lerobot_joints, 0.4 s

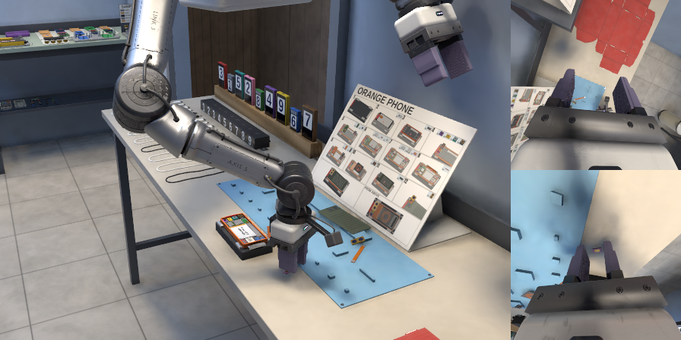R joints 29 36 -71 82 44 -64 34, 409 -232 30, 0 0 -100, 25 -97 0, 26. L joints 77 -3 -80 73 42 -86 -108, 624 -116 442, 56 0 -83, -1 -100 -1, 63. Torso joints 603. Base. Camera 1060 -900 645, -69 60 -41, 66 75 0
{"right_j1.pos": 29.1, "right_j2.pos": 36.1, "right_j3.pos": -71.5, "right_j4.pos": 82.0, "right_j5.pos": 44.1, "right_j6.pos": -64.5, "right_j7.pos": 34.0, "right_grip.pos": 28, "left_j1.pos": 76.9, "left_j2.pos": -2.7, "left_j3.pos": -79.8, "left_j4.pos": 72.6, "left_j5.pos": 41.6, "left_j6.pos": -85.7, "left_j7.pos": -108.1, "left_grip.pos": 67, "t1.pos": 602.9, "forward.pos": 0.0, "left.pos": 0.0, "turn_left.pos": 0.0}

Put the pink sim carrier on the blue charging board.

{"right_j1.pos": 27.4, "right_j2.pos": 35.9, "right_j3.pos": -71.8, "right_j4.pos": 81.0, "right_j5.pos": 42.2, "right_j6.pos": -62.6, "right_j7.pos": 35.0, "right_grip.pos": 28, "left_j1.pos": 76.9, "left_j2.pos": -2.7, "left_j3.pos": -79.8, "left_j4.pos": 72.5, "left_j5.pos": 41.6, "left_j6.pos": -85.7, "left_j7.pos": -108.1, "left_grip.pos": 67, "t1.pos": 602.9, "forward.pos": 0.1, "left.pos": 0.0, "turn_left.pos": 0.0}
